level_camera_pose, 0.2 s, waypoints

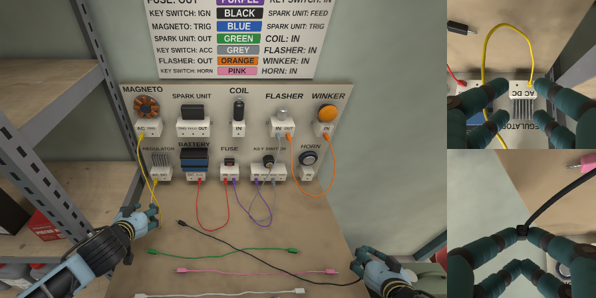R 383 592 242, 21 61 76, -97 0 26, 6, tips 18 -10 130, 19 12 130, -19 5 130, -19 -5 130. L -237 563 358, 0 62 79, -100 0 0, 23, tips 19 19 131, 19 -20 131, -19 -20 131, -19 20 131. Base. Head 0 41. Camera 1500, 0 66 75, 100 0 0
R596648311521561576403500526006t500500500i500500500m500500500r500500500 L441641339500562579400500500023t500500500i500500500m500500500r500500500 B500500500 E500500

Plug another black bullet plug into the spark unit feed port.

R596648310522557579403500526000t500516492i500473485m500475484r500525484 L452644328469562572408500460023i500499500r500501500
